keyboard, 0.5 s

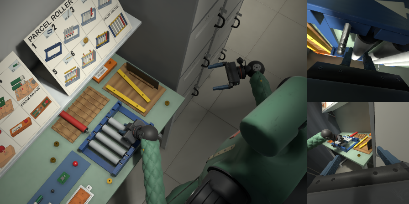R 370 1545 862, -97 19 -14, -14 2 99, 110. L -59 1694 642, -56 72 40, -58 0 -81, 31. Base. Camera 1742, 5 90 42, 100 -5 0

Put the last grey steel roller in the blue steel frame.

L> a1 s1 z15
